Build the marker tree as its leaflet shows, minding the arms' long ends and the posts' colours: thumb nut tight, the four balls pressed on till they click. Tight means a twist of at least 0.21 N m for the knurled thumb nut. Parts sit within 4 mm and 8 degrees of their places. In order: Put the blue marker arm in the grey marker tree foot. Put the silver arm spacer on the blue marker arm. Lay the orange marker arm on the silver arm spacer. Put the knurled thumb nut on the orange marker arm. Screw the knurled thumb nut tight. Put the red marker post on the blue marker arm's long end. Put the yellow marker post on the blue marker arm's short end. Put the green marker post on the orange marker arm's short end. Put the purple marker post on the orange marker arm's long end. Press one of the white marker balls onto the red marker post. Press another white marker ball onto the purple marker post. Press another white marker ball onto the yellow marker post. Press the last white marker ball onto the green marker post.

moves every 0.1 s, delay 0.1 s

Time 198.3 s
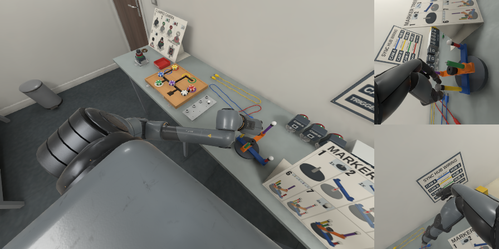C558 R623534280483545588598513512096t517487622i529606623m506607625r482607621e609572171 L572627325526583548405514528009t516474623i525439625m506455564r486457557e450609314 E537557

L496475508500497500500m500501507r500503507
L492476517500493500500t501505500i501492500m500501507r500502507
L485490529500492500500m500500505r500501505
L479505539500491500500r500500503
L477513544500491500500m500499502
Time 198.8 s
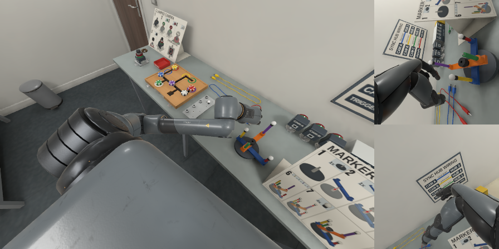C558 R623534280483545588598513512096t517487622i529606623m506607625r482607621e609572171 L567618335522583551403514519025t517483623i526426625m506457573r487460565e449606318 E537557

L477513544501491500500r500500501
L477513544501491500500m500500501
L477513543501491500500
L477513544501491500500
L477513543500491500500
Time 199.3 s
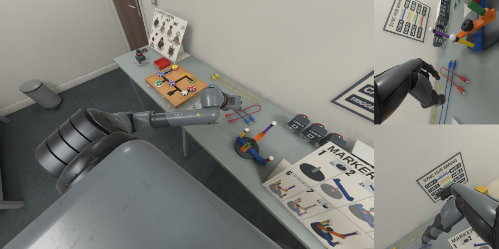C558 R623534280483545588598513512096t517487622i529606623m506607625r482607621e609572171 L554626359513583554401514503025t517483623i526426625m506456575r487460566e439603317 E537557

L477513543500491500500
L477513543501491500500
L477513544501491500500
L478514542501491500500
L482518535501491500500
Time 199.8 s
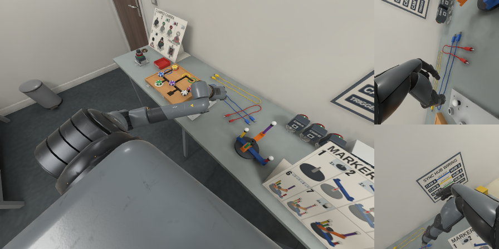C558 R623534280483545588598513512096t517487622i529606623m506607625r482607621e609572171 L540634385503583556402514484025t517483623i526426625m506456575r487460566e435601318 E537557

L487523526500492500500
L493524514500494500500
L498520504
L500512499501499500500
L500504499
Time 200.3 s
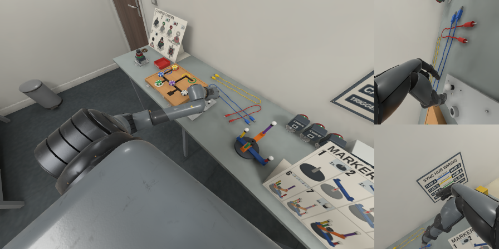C558 R623534280483545588598513512096t517487622i529606623m506607625r482607621e609572171 L536645392498583556404514476025t517483623i526426625m506456575r487460566e438605315 E537557

hold
hold
L500507500t500498500i500503500
L500513500t500496500i500505500
L500514500
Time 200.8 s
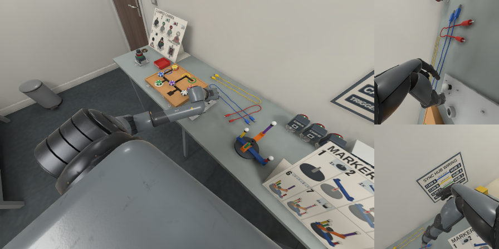C558 R623534280483545588598513512096t517487622i529606623m506607625r482607621e609572171 L536647392498583556404514476022t517481623i526428625m506456575r487460566e439606314 E537557

L500511499t500496500i500505500
L500506499t500497500i500505500
Lt500497500i500505500
Lt500497500i500505500
Lt500497500i500505500
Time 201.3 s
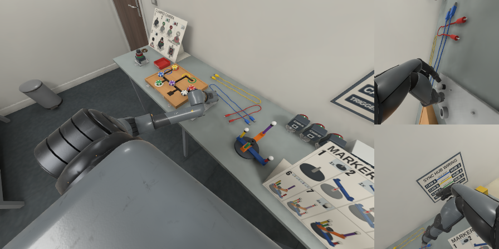C558 R623534280483545588598513512096t517487622i529606623m506607625r482607621e609572171 L536650392498583556404514476015t517477623i525435625m506456575r487460566e439607313 E537557

Lt500497500i500505500
Lt500497500i500505500
Lt499497500i499505500
Lt499496500i499505500
Lt499500500i500502499
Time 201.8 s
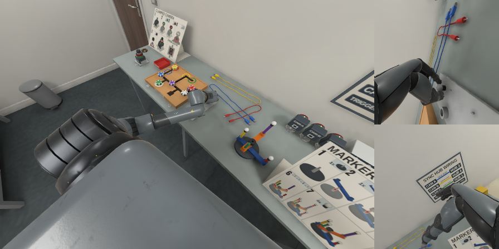C558 R623534280483545588598513512096t517487622i529606623m506607625r482607621e609572171 L536650392498583556404514476008t516473623i525441625m506456575r487460566e439607313 E537557

Lt501496499i500505498m500500499r500500499
Lt502491498i499509496m500500497r500500497
Lt502488497i499510496
Li499510496m500500497r500500497
Lt502488497i499511496m500500497r500500497
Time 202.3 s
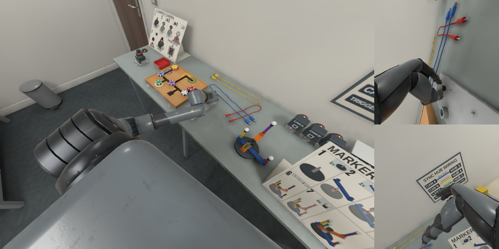C558 R623534280483545588598513512096t517487622i529606623m506607625r482607621e609572171 L536650392498583556404514476006t516472623i524443624m506456572r487460564e439607313 E537557

L500498500m500500497
L500488500m500500497r500500497
L501477499
L503470491500504500500m500500497r500500497
L507468480500508500500
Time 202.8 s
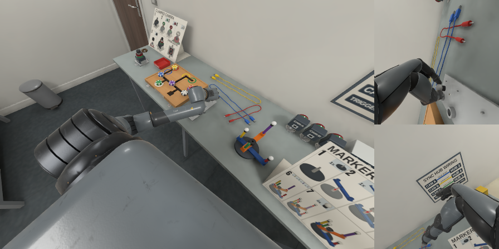C558 R623534280483545588598513512096t517487622i529606623m506607625r482607621e609572171 L537644391498583556404514476005t516472623i524443624m506456568r487460560e438605314 E537557

L512474467499509501500
L516481457499510500500t503489497m500500497r500499498
L518484453500510500500
L518485452500510500500
L518485452500510500500t504489498m500499499r500498499
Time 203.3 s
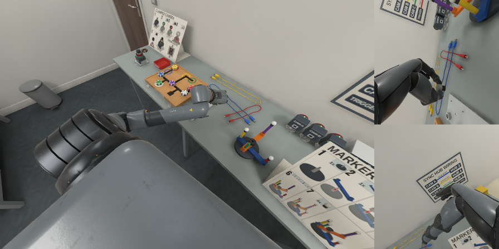C558 R623534280483545588598513512096t517487622i529606623m506607625r482607621e609572171 L545632371508582556401514494005t516472623i524443625m506456564r487459557e433602316 E537557

L518485453500510500500
L519484453499510500500
L519484453499510500500
L518485453499510500500
L518485453500509500500
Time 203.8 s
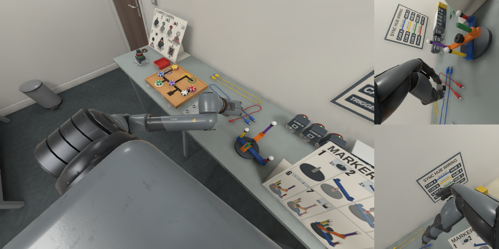C558 R623534280483545588598513512096t517487622i529606623m506607625r482607621e609572171 L556622342520583553402514514006t517472623i524443625m506455563r486457556e437604315 E537557

L518484453500509500500
L518484453500510500500
L518484453500511500500
L518486453499510500500
L516492458499510500500
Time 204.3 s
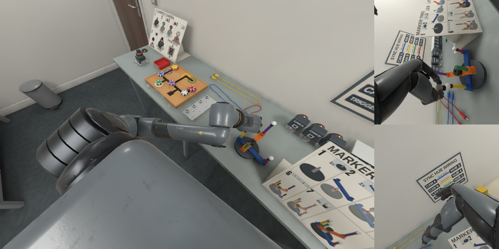C558 R623534280483545588598512512096t517487622i529606623m506607625r482607621e609572171 L566614317529582549406514532006t517472623i524443625m506455563r486457556e448607316 E537557

L513500465500509500500
L507511480500507500500
L502518493499505500500
L499514500
hold
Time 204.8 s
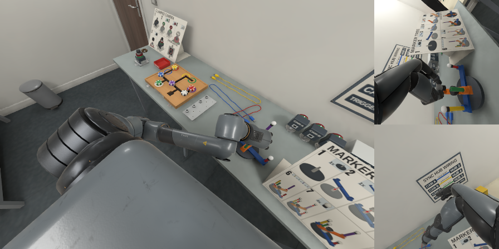C558 R623534280483545588598513512096t517487622i529606623m506607625r482607621e609572171 L570618307534583545410514542006t517472623i524443625m506455563r486457556e451608316 E537557

hold
hold
hold
L500501501
L500503501501500500500
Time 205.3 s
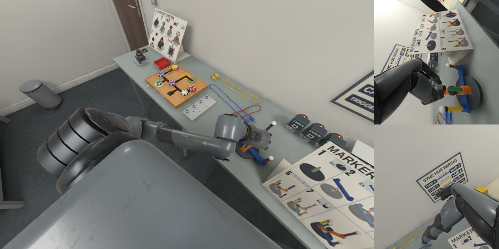C558 R623534280483545588598513512096t517487622i529606623m506607625r482607621e609572171 L570619307534583545410514542006t517472623i524443625m506455563r486457556e450608315 E537557

L500504500
L500503499
L500503499
L500504500
L500504500
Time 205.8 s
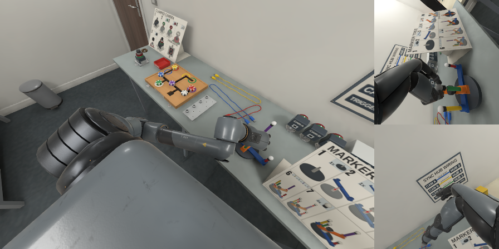C558 R623534280483545588598513512096t517487622i529606623m506607625r482607621e609572171 L570621307534582546410514542006t517472623i524443625m506455563r486457556e450608315 E537557

L500504500
L500504500
L499504500
L499504500
L500504500
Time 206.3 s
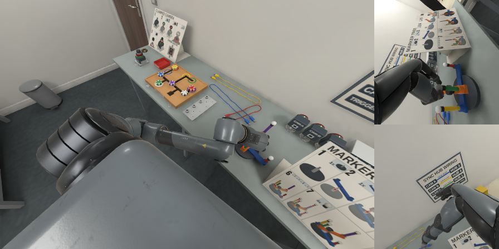C558 R623534280483545588598513512096t517487622i529606623m506607625r482607621e609572171 L570622307534582546410514542006t517472623i524443625m506455563r486457556e449609314 E537557

L500504500
hold
hold
L500500501500500500500
hold
hold
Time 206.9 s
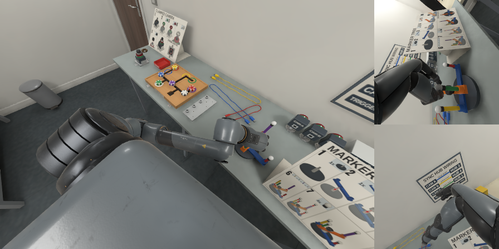C558 R623534280483545588598513512096t517487622i529606623m506607625r482607621e609572171 L570622307534582546410514542006t517472623i524443625m506455563r486457556e449609314 E537557

hold
hold
L500500500
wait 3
L500502500t502491497i499508497
L500504500500499500500t501496499i500503499
Lt500501500i500499500
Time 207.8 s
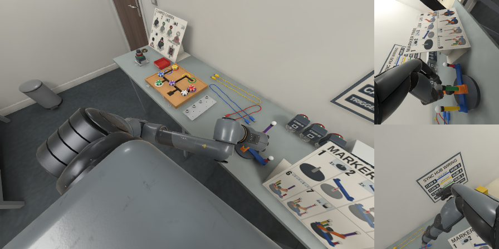C558 R623534280483545588598512512096t517487622i529606623m506607625r482607621e609572171 L570623307534582546410514542006t517472623i524443625m506455563r486457556e449609314 E537557

Li500499500
L500500500500499500500t500503500i500498500
L500498500t500503500i500497500
L500489500500500500500t500506500i500494500m500500501r500501501
L500479501500502500500t500510500i501486500m500501505r500501505
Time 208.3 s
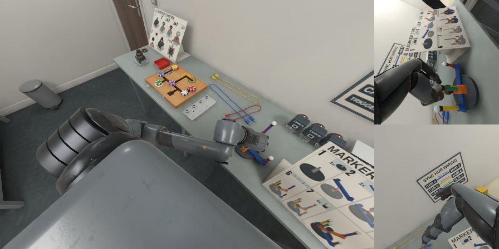C558 R623534280483545588598513512096t517487622i529606623m506607625r482607621e609572171 L570622307533582546410514541012t517476623i525439625m506455563r486457556e450609314 E537557

L498469504t500514500i501482500m500500506r500503506
L496463510t500516500i502481500m500500506r500502507
L491469523t500510500m500500506r500501505
L485477536t500504500m500500505r500500504
L482481543m500500504r500500503
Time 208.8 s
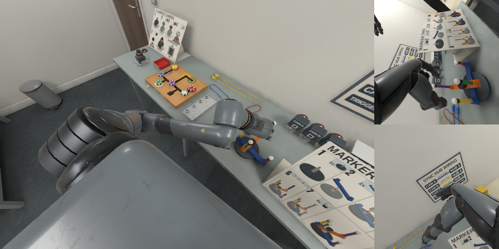C558 R623534280483545588598513512096t517487622i529606623m506607625r482607621e609572171 L567607314534582546411514543039t516492623i527417625m506456572r487460564e450604321 E537557

L481483543m500500502
L483483541
L486486535500499500500e483485506
L490496524
L494506513
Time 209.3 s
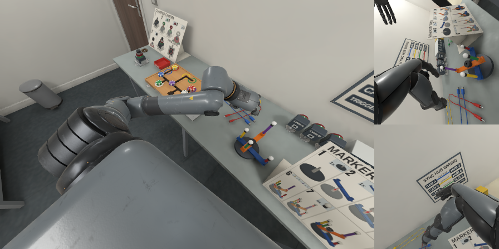C558 R623534280483545588598513512096t517487622i529606623m506607625r482607621e609572171 L558599335534582546410514542039t517492623i527417625m506456574r487460567e439593327 E537557

L498506506
L499503502
L500501500
hold
hold
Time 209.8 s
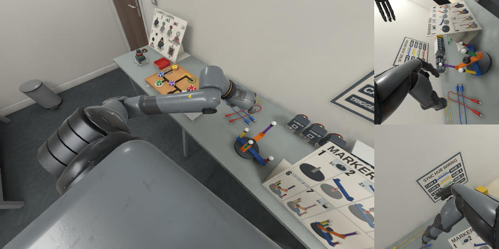C558 R623534280483545588598513512096t517487622i529606623m506607625r482607621e609572171 L557601337534582546410514542039t517492623i527417625m506456574r487460567e436593326 E537557

hold
hold
hold
hold
hold
